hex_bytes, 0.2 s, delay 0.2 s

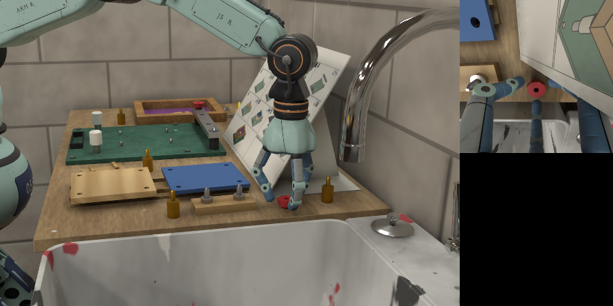R 105 369 900, 0 100 0, 95 0 -30, 44, tips 0 -30 147, 26 14 146, -26 16 146. Base. Camera 391, 0 30 95, 100 -1 0

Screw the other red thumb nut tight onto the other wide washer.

800800800800800800BA580084C8007C77EC80B82D7DF7FD800800800
